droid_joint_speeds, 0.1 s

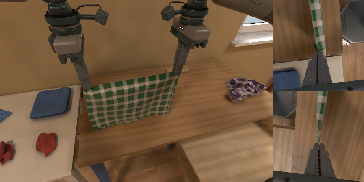R joints 116 52 -86 117 -67 103 -22, 492 -269 1129, 5 0 -100, 100 1 5, 3. L joints 124 25 -96 111 -62 87 -6, 489 54 1129, 5 0 -100, -100 0 -5, 2. Torso joints 653. Base. Head -14 41. Camera 137 -22 1386, 73 -19 -66, -25 -97 0

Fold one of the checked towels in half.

[0.04, 0.14, 0.08, 0.35, 0.21, -0.01, 0.25, 0.96, 0.08, 0.00, 0.07, 0.34, 0.11, -0.09, 0.32, 1.00, 0.000, 0.000, 0.000, 0.00, 0.00, 0.00]
